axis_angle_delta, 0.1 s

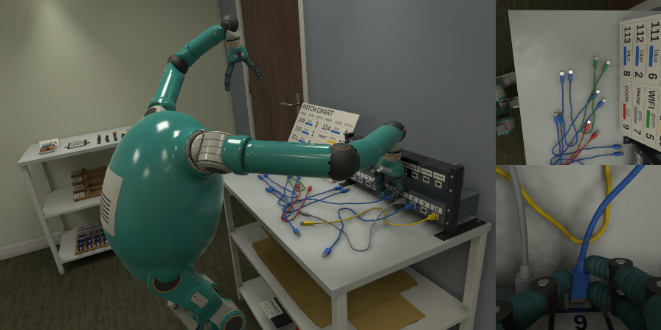R 591 -410 858, 11 11 -99, 6 99 12, 9, tips 0 -13 146, 12 13 148, -12 14 147. L 457 206 1234, 17 5 -98, 95 -27 15, 126, tips 0 75 145, 12 -74 147, -12 -74 147. Base. Camera -347 -1053 1413, 49 80 -35, 82 -56 -11

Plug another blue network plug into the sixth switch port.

right position: 0.0 0.0 -0.1; rotation: -0.97 -0.08 -0.22 0.1; gripper: 0.0; thumb: 0.0 2.5 -1.5; index: 0.0 -2.0 -1.0; middle: 0.0 -2.1 -1.0
left position: 0.0 0.0 0.0
base: 0.0 0.0 0.0
